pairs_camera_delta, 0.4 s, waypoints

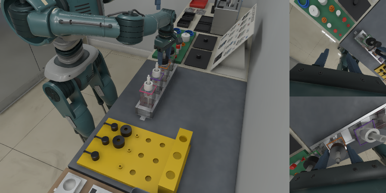R 93 -181 1046, 0 74 68, -62 53 -58, 56. L 68 -487 1148, 1 73 68, 9 68 -73, 56. Base. Camera 740, 0 -73 -68

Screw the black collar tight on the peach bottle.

R: position x=+0 y=+0 z=+0 rotation rx=+0.0 ry=-13.9 rz=-13.0 grip=-21 | L: position x=+0 y=+0 z=+0
